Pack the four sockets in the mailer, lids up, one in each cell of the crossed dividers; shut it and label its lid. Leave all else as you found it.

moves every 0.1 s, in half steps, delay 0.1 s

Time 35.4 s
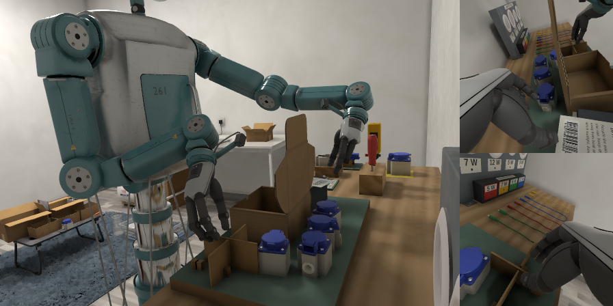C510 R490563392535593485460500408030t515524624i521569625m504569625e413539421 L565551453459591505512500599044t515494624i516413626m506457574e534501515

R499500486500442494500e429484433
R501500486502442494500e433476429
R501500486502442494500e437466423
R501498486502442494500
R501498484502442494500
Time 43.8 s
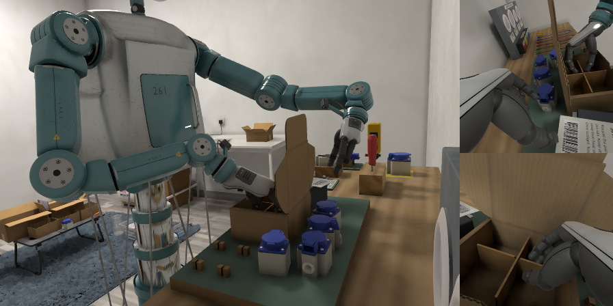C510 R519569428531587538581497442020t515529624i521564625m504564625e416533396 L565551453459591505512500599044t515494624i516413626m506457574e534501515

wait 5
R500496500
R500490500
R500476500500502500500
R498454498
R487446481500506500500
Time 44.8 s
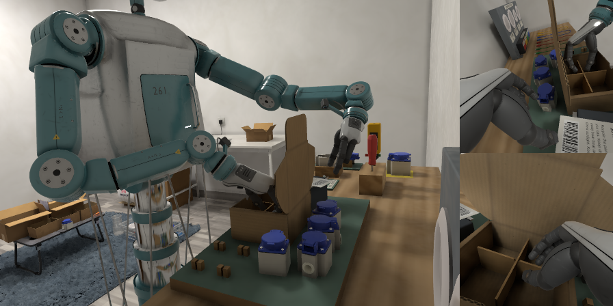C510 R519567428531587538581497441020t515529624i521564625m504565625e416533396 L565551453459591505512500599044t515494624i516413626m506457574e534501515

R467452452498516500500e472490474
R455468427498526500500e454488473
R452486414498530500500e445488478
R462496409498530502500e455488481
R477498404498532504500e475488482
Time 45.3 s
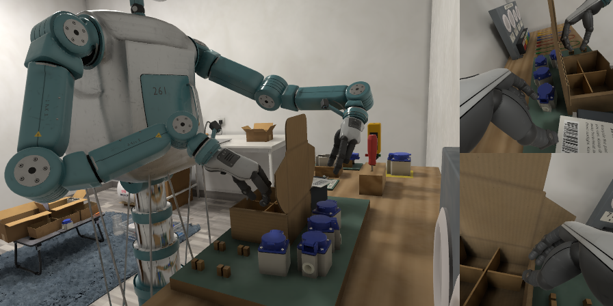C510 R510556413537587531570496428020t515529624i521564625m504565625e408531390 L565551453459591505512500599044t515494624i516413626m506457574e534501515

R501496404500532506500e505492486
R527496410501532510500e541496489
R537500428501526510500
R532512452499516508500
R518516475500508504500
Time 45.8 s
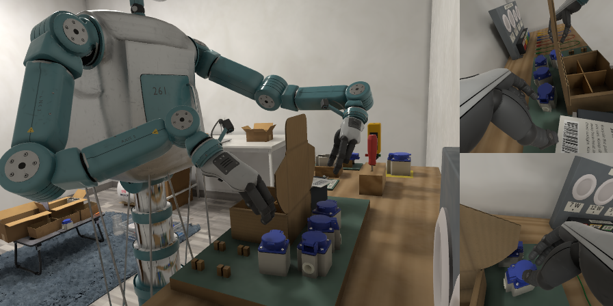C510 R513556389539590521547500412020t515529624i521564625m504565625e411529387 L565551453459591505512500599044t515494624i516413626m506457574e534501515

R507508490
R502502498
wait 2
Rt500499501i500502501m500499500
Rt499490502i499512503m501493496
Rt500476502i497527502m501480476
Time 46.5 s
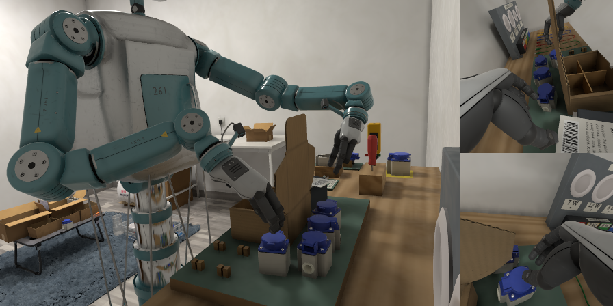C510 R515558385538591519544500410020t515529624i521564625m504565625e414529387 L565551453459591505512500599044t515494624i516413626m506457574e534501515

Rt500465500i495534499m502479459
Rt501467497i495530496m501487460
Ri498517496
Ri498507498m501501488
Rm500501494
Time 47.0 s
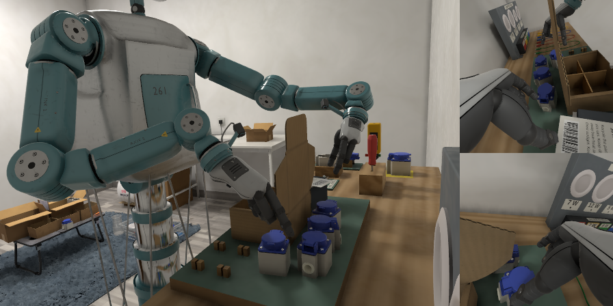C510 R515558386538591519544500410067t515491624i516604624m506543581e414529387 L565551453459591505512500599044t515494624i515413626m506457574e534501515

Ri499501500
R502500502t500510501i500495501
R505498508t500515502i500489502
R507502511t500515501i500488501
R505506510t500510500i500492499
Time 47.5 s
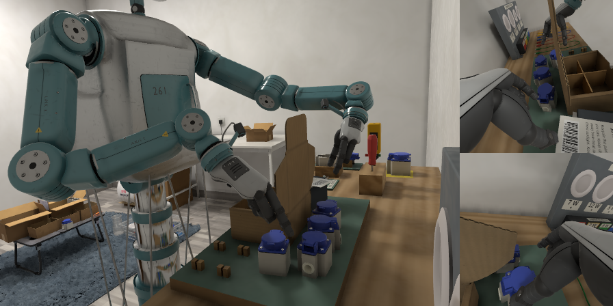C510 R515558386538591519544501410060t515496624i515598626m506544575e415529388 L565551453459591505512500599044t515494624i516413626m506457574e534501515

R502510506t500503499
R500512502t500502500i500504499
R500510500t500508500i500496501m500500499
R500506500t500501500i500497500
Rt500505500i500493500
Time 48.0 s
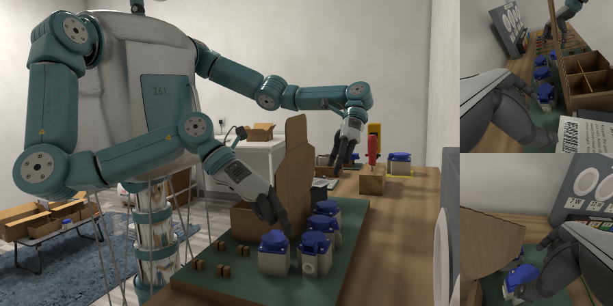C510 R516560388538591519544500410047t515506624i515592626m506544575e415530389 L565551453459591505512500599044t515494624i516413626m506457574e534501515

Rt500510500i501489500m500500497
Rt500498500i500501500m500500501
R500508500t500502500i500498500m500500501
R500522500t500502500i500496500
R500532502t500503500i500497500
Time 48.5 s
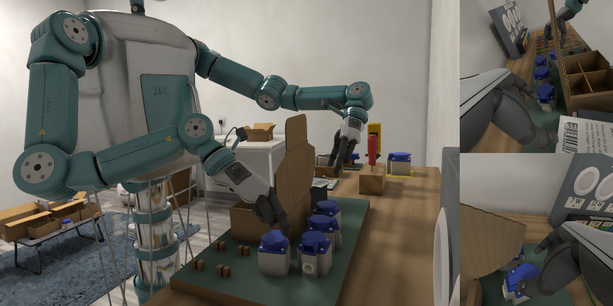C510 R516561388538591519544500410038t515511625i515585626m506544574e415530389 L565551453459591505512500599044t515494624i515413626m506457574e534501515

R500534500t500504500i500496500
R500526500t500504500i500495500
hold
R498502500500502500500t500498500i500494500
Ri500493500
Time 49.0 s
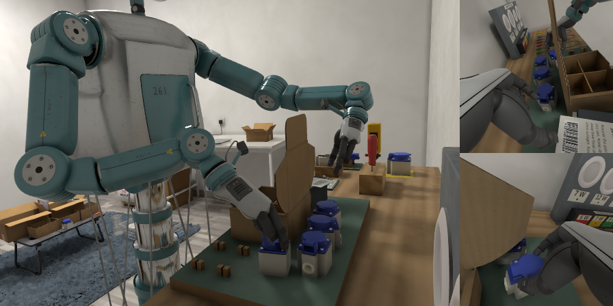C510 R516568388538591519544500410029t515516625i516577626m506544574e414531391 L565551453459591505512500599044t515494624i516413626m506457574e534501515

Rt500503499i500496499
Rt501512499i501490498m500500498
Rt501520497i502484496m500500497
Rt501521496i502481495
Rt501521496i502479495m500500497
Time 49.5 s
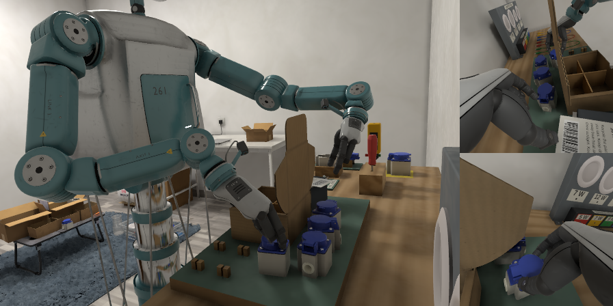C510 R516568388538591519543501410026t516517624i516573625m506544572e414531391 L565551453459591505512500599044t515494624i516413626m506457574e534501515

Rm500500497
R500486498m501500497
R498464496m501500497
R485442489500504500500e496488478
R463426481500510500500m500500497e482486473
R458424501500512500500e485494487
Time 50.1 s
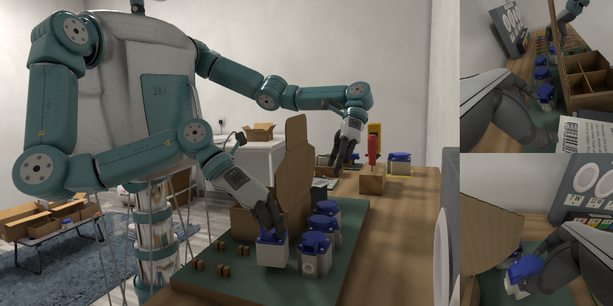C510 R515561387538591518542500409025t515518624i516572626m507544567e414530389 L565551453459591505512500599044t515494624i516413626m506457574e534501515

R467434542500510500500m500500497e505506512
R488450577500506500500e530518534
R511470597500504502500e553522550
R531484600m500501498e566522559
R541490599500502500500e571516565
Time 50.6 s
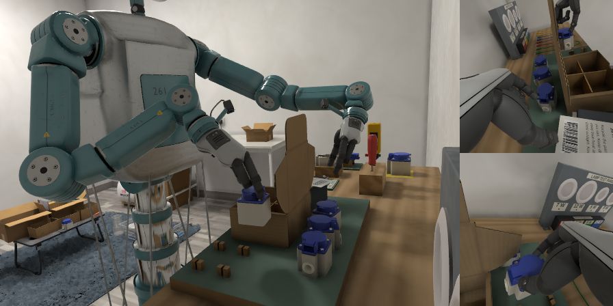C510 R509546399540591515535500406025t515518624i516572626m507544564e417532394 L565551453459591505512500599044t515494624i516413626m506457574e534501515

R547494598500504500500e573510567
R553494594500506500500e577502572
R558494590500508500500e575494574
R562496585500510500500e575486568
R557502568500510500500e569478543
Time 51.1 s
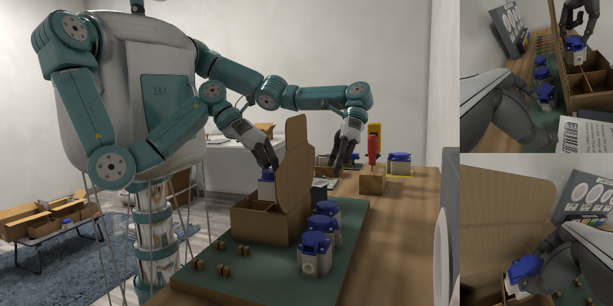C510 R522544425540591513530500405026t515518624i516572626m507545562e437534413 L565551453459591505512500599044t515494624i516413626m506457574e534501515

R547510545502506500500e553476516
R530512522502504498500e532482502
R514506507
hold
hold
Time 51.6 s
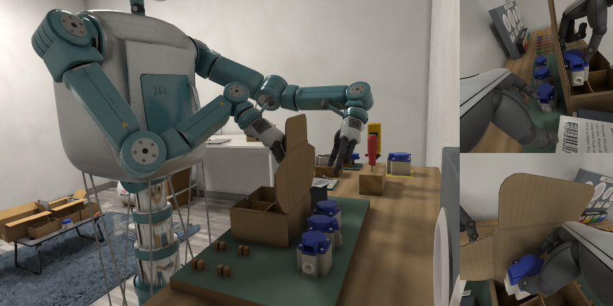C510 R533546436541591511524500403026t515518624i516572626m507545562e449529419 L565551453459591505512500599044t515494624i516413626m506457574e534501515

R500522502500498500500e499500488
R500546504e498500478
R500562502e498498474
R500568500e493500479
R500560500e490502493
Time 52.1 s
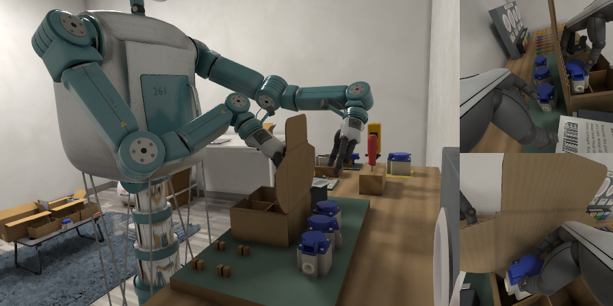C510 R533554437541591511525500403026t515518624i516572626m507545562e449529415 L565551453459591505512500599044t515494624i516413626m506457574e534501515

R500548500e490506501
R500536500e492504503
R498526500e494504504
R498514500e498502502
hold
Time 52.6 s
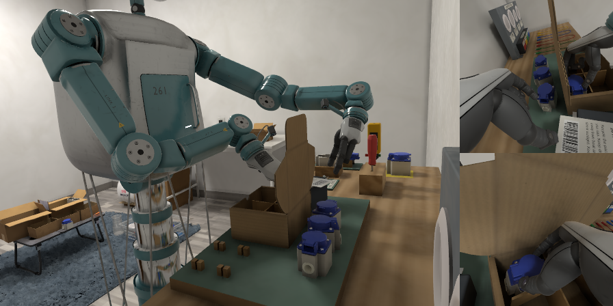C510 R533566437541590511525500403026t515518624i516572626m507545562e447530414 L565551453459591505512500599044t515494624i516413626m506457574e534501515

hold
Rt502516497i502485496
Rt500505499i500495499
Rt500499500i500501500
Rt500499500i500501500
Rt500498500i500502500
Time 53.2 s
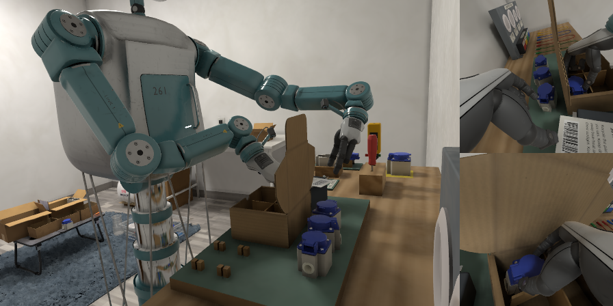C510 R533567437541590511525500403028t515516624i515574626m507545562e447530414 L565551453459591505512500599044t515494624i516413626m506457574e534501515

Rt500498500i500502500
Rt500497500i500502500
Rt500498500
Rt500501500i500502500m500499505
Rm500499506
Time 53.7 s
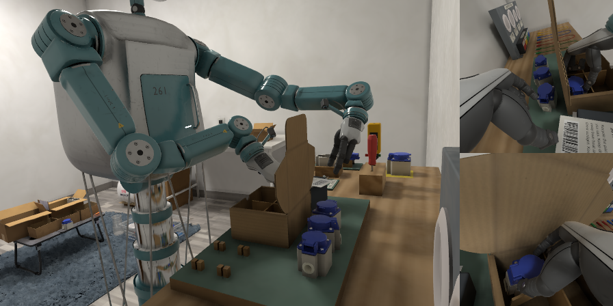C510 R533567437541590511525500403032t515513624i516576626m507545562e447530414 L565551453459591505512500599044t515494624i516413626m506457574e534501515

Rt500502500m499501507
R500494500m499500506
R498484502t500501500m500500505
R490468505m500499504
R476454504500498500500
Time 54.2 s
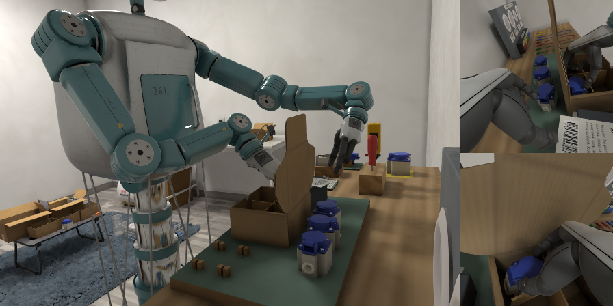C510 R532564437541590511525500403031t515515624i515578626m506544572e447530414 L565551453459591505512500599044t515494624i516413626m506457574e534501515

R457456479500490500500
R442468448498478498500e444504418
R435484423498470498500e422494390
R436496415500466498500e406482385
R440500411500462498500m500500501e398464382
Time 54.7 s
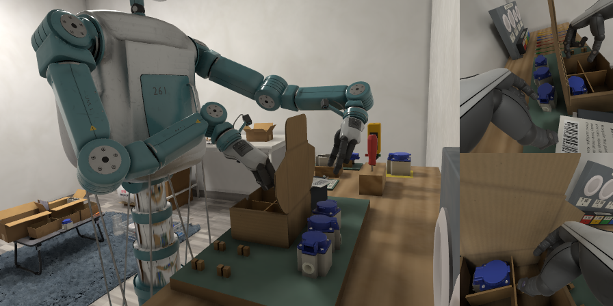C510 R519556425540590518542499409030t515515624i515578626m506544574e435530398 L565551453459591505512500599044t515494624i516413626m506457574e534501515

R444502410500458498500e396442384
R451502406500454498500e400418389
R463502407500448498500
R484500415500444500500
R507498424500444500500
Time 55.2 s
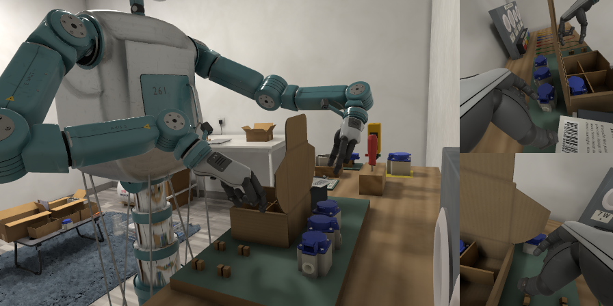C510 R506557402530590533577498436030t515515624i515578626m506544575e409513368 L565551453459591505512500599044t515494624i516413626m506457574e534501515

R531498438502446500500
R544498449502448502500
R553498460500452502500
R561498466498454500500
R564500471498454500500
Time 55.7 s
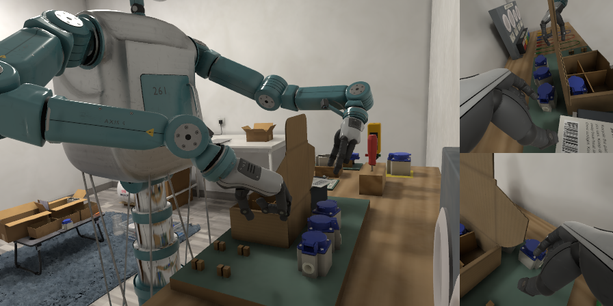C510 R515556387510590543598499479030t515515624i515578626m506544575e416495357 L565551453459591505512500599044t515494624i516413626m506457574e534501515

R568500471498452502500
R568498473498452502500
R556498478500460500500
R535500484500472500500
R515502491
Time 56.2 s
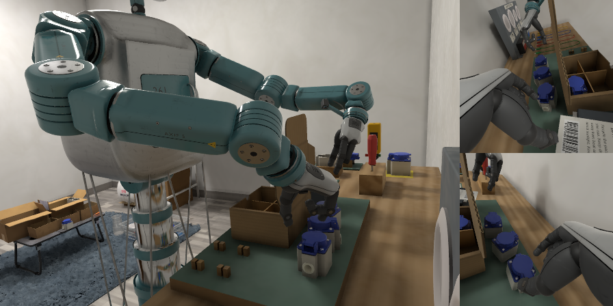C510 R531556380492590543598500519030t515515624i515578626m506544575e442496364 L566551453459591505512500599044t515494624i516413626m506457574e534501515

hold
R498502498498500500500
hold
R500500500
R500498500e498498494 L500498500e502508504
